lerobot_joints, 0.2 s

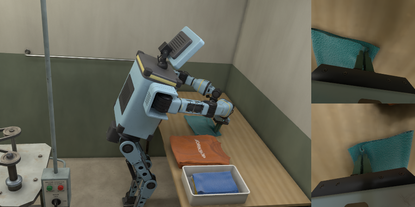R joints 96 -6 -101 35 99 -83 -50, 553 -12 829, -22 0 -97, -97 -2 22, 4. L joints 89 24 -82 62 80 -90 -54, 557 200 831, -19 0 -98, 98 -2 -19, 4. Torso joints 462. Base. Camera -372 -1667 1981, 22 85 -47, 97 -20 11
{"right_j1.pos": 96.2, "right_j2.pos": -5.9, "right_j3.pos": -101.3, "right_j4.pos": 35.4, "right_j5.pos": 98.9, "right_j6.pos": -83.4, "right_j7.pos": -50.3, "right_grip.pos": 4, "left_j1.pos": 88.8, "left_j2.pos": 24.0, "left_j3.pos": -81.6, "left_j4.pos": 61.5, "left_j5.pos": 80.3, "left_j6.pos": -89.8, "left_j7.pos": -54.3, "left_grip.pos": 4, "t1.pos": 461.8, "forward.pos": 0.0, "left.pos": 0.0, "turn_left.pos": 0.0}

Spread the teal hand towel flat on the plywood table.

{"right_j1.pos": 96.6, "right_j2.pos": -4.4, "right_j3.pos": -101.4, "right_j4.pos": 38.8, "right_j5.pos": 98.7, "right_j6.pos": -83.0, "right_j7.pos": -48.3, "right_grip.pos": 1, "left_j1.pos": 89.6, "left_j2.pos": 24.9, "left_j3.pos": -83.4, "left_j4.pos": 63.4, "left_j5.pos": 81.7, "left_j6.pos": -89.1, "left_j7.pos": -53.1, "left_grip.pos": 0, "t1.pos": 461.1, "forward.pos": 0.0, "left.pos": 0.1, "turn_left.pos": 0.0}
